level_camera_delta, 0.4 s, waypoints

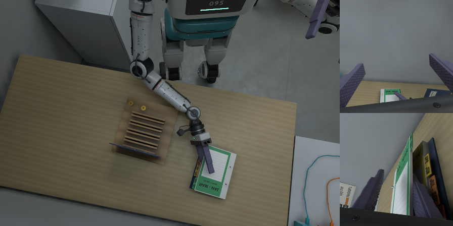R 169 1043 -56, 27 16 -95, -28 96 9, 49. L 439 587 299, -41 7 -91, -86 -37 36, 128. Base. Camera 1106, 0 98 19, 100 0 0

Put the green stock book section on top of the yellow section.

R477500508500500500499 L500500500 B500500500
